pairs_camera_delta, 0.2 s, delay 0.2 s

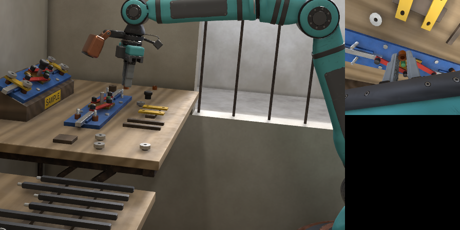R -145 -103 1824, -15 97 20, 41 24 -88, 17. Camera 447, 7 -97 -24

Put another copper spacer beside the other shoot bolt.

position x=-60 y=-28 z=+101 rotation rx=-1.4 ry=+28.4 rz=+7.2 grip=-17
